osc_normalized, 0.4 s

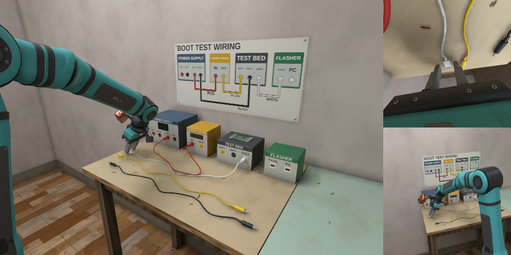R 651 241 25, -5 49 -87, -100 -10 0, 30. Camera 56 -534 439, 76 56 -33, 58 -81 -3

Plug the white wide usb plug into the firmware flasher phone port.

[-0.003, 0.002, -0.013, 0.000, 0.000, 0.000, 0.99]
